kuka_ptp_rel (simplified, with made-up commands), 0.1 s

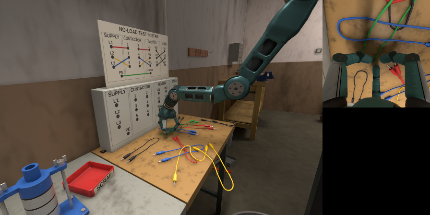R joints -4 22 67 -14 -52 -158, 567 15 16, -1 0 -100, -97 23 1, 21, tips 0 -19 136, 16 9 136, -16 9 136. Torso joints 715. Base. Camera 147 667 381, 55 -79 -27, -82 -57 -4

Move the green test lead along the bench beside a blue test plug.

PTP_REL {A1 -0.15, A2 0.24, A3 -1.39, A4 -0.36, A5 1.07, A6 0.57}
GRIP(21.1)
